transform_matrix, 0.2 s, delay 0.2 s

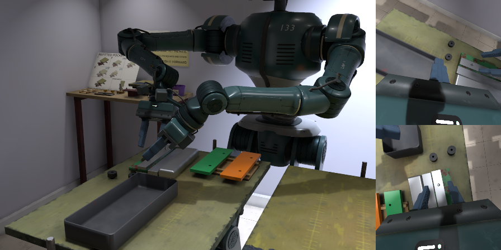R 497 -185 949, 49 9 -87, 19 -98 1, 45. L 617 -94 973, 27 -66 -70, -93 -37 0, 0. Base. Camera 1254 423 1271, -81 -52 -26, -54 84 1
right matrix: 0.849 0.193 0.492 0.497 0.170 -0.981 0.092 -0.185 0.500 0.005 -0.866 0.949; gripper: 0.045
left matrix: 0.257 -0.929 0.265 0.617 -0.653 -0.369 -0.661 -0.094 0.712 -0.004 -0.702 0.973; gripper: 0.000
base: 0.000 0.000 0.000

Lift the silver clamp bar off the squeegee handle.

right matrix: 0.669 0.191 0.719 0.439 0.131 -0.982 0.139 -0.194 0.732 0.001 -0.681 0.953
left matrix: 0.257 -0.929 0.266 0.617 -0.653 -0.370 -0.661 -0.095 0.713 -0.004 -0.701 0.972
